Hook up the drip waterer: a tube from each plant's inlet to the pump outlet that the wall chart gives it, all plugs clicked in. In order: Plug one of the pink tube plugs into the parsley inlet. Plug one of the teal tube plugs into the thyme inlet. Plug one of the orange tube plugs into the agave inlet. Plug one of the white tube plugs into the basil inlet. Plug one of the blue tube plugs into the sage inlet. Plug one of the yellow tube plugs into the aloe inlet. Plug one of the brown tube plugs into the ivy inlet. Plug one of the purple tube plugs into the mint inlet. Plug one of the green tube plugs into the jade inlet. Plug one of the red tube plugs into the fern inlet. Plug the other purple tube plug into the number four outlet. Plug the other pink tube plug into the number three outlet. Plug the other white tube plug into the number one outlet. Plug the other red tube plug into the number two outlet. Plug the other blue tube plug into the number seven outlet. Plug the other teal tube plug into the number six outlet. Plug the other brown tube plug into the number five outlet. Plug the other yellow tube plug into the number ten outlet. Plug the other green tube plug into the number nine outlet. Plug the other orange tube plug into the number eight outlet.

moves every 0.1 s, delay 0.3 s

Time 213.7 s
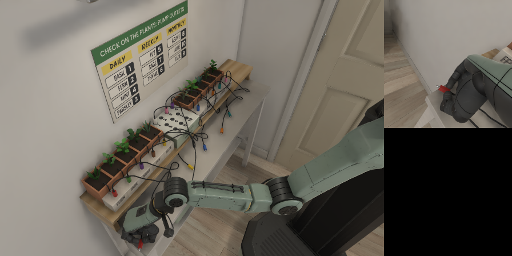C546 R459719328499598479400500503000t522541628i525567631m508553580r486550571e574678350

R502460512514493507500
R501454518517492509500t501510495i501490494m500501499
R501454525518491510500t501512494i501488493
R502456531518491510500t501513493i502487492
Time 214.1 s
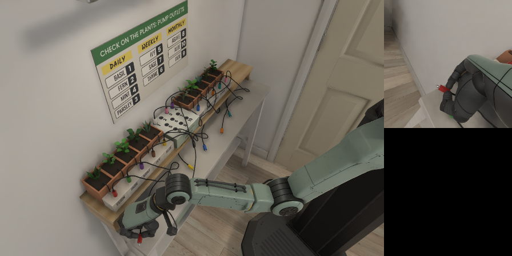C546 R459709331494599491400494497000t523542628i525567631m508554577r486551568e574679349

R503459535519491509500t502514493
R503461538519491509500i503486491m500499500
R503463541518491510500t502515493m500499501
R504466542518491510500i503485490r500500501
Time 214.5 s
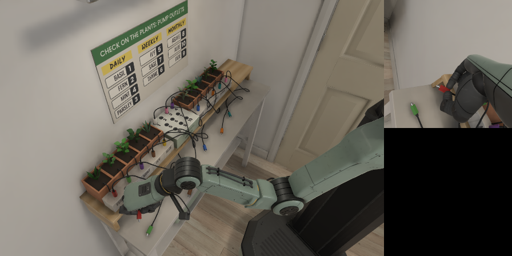C546 R459689344478596516404481480000t522542628i524567631m508554576r486551568e575679350

R505469543517492509500t501516492
R505471545517492509500i502484490
R506473547517492509500
R507475548517493509500t503517491i504483489m500500499r500500499
